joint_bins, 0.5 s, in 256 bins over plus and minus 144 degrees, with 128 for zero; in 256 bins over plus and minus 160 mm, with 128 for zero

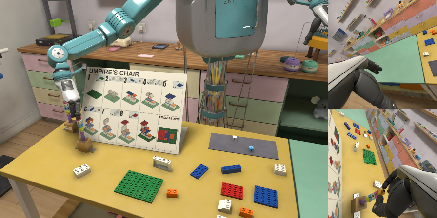R joints -3 49 46 39 73 -70 -82, 238 -703 148, 0 0 -100, 99 13 0, 10, tips 17 29 106, 17 64 108, 7 44 74. L joints 47 44 -54 134 32 -99 66, 400 171 349, 0 0 -100, -100 0 0, 96, tips 15 12 123, 21 -106 124, 4 -106 125. Torso joints 523. Base. Camera 1033 -637 580, -83 27 -49, 32 95 -2

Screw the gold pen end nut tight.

128 128 128 128 128 128 128 9 128 130 127 128 124 127 128 128 127 128 128 128 128 128 128 128 255 128 128 128 128 128 128 128 128 128 128 128 128 128
